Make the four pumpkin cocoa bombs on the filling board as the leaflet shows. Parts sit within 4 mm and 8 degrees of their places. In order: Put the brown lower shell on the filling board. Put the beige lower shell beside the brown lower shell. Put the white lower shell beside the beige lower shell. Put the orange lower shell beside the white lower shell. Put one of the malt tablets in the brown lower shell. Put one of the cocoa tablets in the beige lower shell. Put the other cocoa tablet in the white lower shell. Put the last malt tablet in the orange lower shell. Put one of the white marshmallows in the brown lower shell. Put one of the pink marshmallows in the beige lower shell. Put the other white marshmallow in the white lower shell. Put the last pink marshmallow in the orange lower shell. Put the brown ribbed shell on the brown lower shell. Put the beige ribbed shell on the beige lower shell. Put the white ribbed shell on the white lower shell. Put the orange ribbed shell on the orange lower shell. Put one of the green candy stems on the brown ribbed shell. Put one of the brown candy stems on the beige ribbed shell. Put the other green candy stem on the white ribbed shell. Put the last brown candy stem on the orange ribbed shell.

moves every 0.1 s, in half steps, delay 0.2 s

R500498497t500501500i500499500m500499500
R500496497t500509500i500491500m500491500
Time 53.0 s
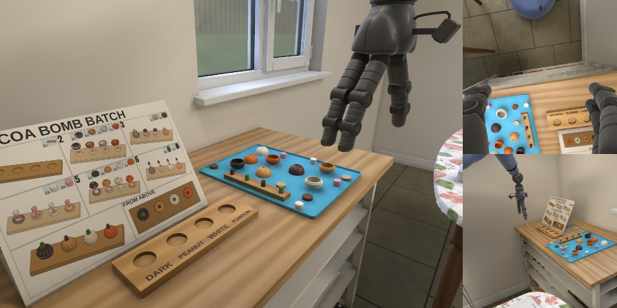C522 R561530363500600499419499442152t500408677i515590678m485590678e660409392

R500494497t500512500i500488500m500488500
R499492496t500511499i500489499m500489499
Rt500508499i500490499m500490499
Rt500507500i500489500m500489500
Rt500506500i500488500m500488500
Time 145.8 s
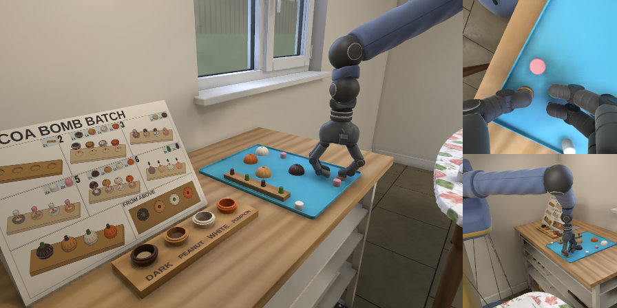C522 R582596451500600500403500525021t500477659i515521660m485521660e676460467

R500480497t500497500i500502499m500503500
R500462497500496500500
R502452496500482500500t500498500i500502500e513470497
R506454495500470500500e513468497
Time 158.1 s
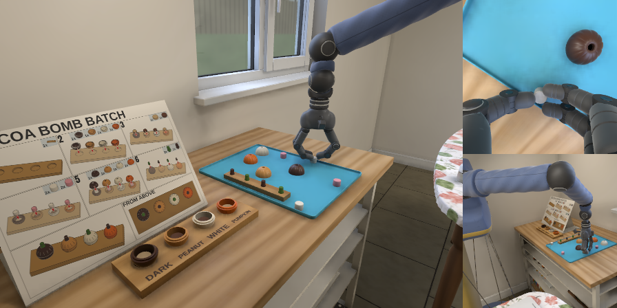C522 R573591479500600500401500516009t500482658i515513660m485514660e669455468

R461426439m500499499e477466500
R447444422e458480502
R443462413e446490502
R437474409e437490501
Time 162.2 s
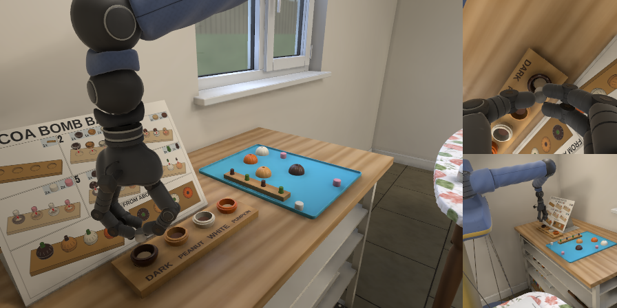C522 R461579360500600500401500516009t500482659i515513660m485514660e546454413

hold
R502506499
R503520498
R503532498
R503538498
R502532499
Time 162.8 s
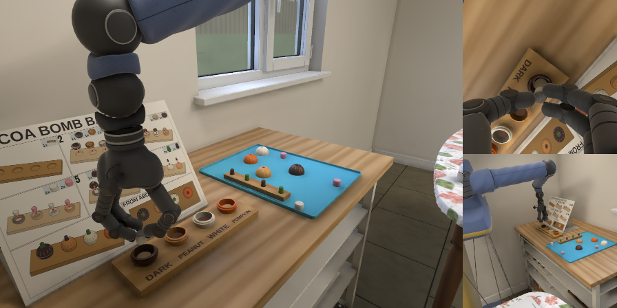C522 R461584360500600500401500516009t500482659i515513660m485514660e545457413

R502522499
R503512498
R503504498t500499500i500500501
Rt500498500i500502500m500502500
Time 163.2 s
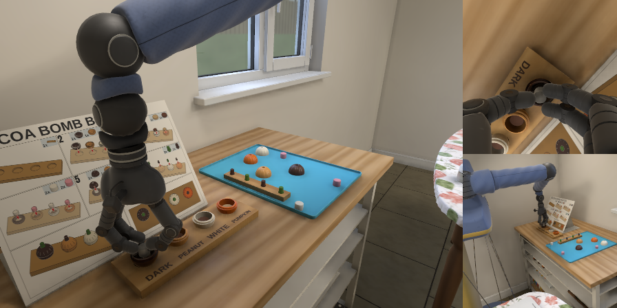C522 R461589360500600500401500516008t500482659i515513660m485514660e545461412

Rt500497500i500503500m500503500
Rt500496500i500507499m500506500
Rt500498500
Ri500504500
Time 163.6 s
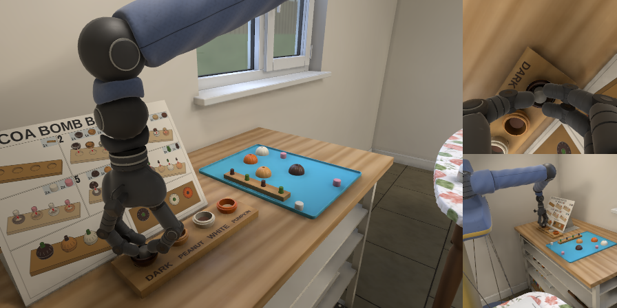C522 R461589360500600500401500516013t500480659i515515660m485515660e545461412

hold
hold
hold
R502480499
R506462505e507476509
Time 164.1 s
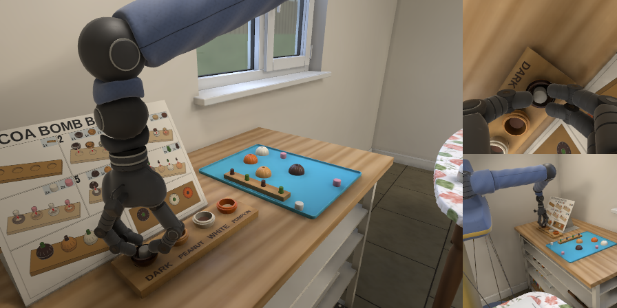C522 R461589360500600500401500516019t500479659i515520660m485520660e545461412

R528458529e528468536
R552464554e549472560
R568474571e565478571
R575486576500498500500e569484573
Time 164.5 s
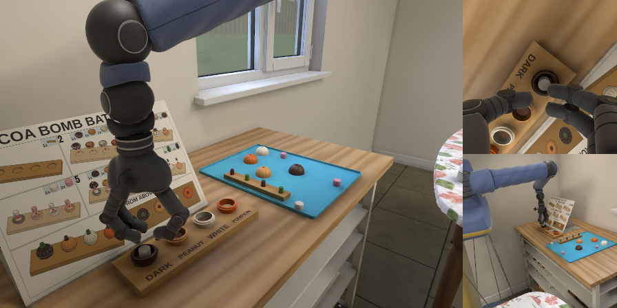C522 R466582366500600501401500516019t500479659i515520660m485520660e551455419

R576494578e575488571
R574490579499498498500e573486565
R577500577e577496564
R573494578e579486560
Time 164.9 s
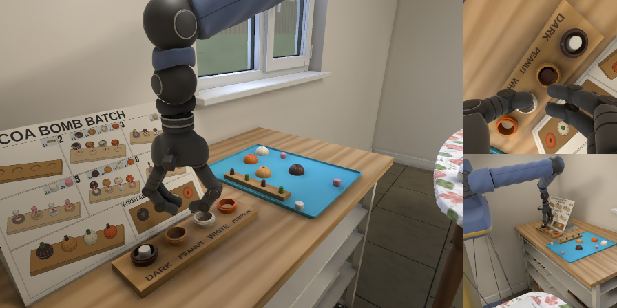C522 R483580383499600500401499515019t500479659i515520660m485520660e567451435

R574502576499498498500e577494554
R573498580e580490551
R569496583502498499500
R567498582502498499500
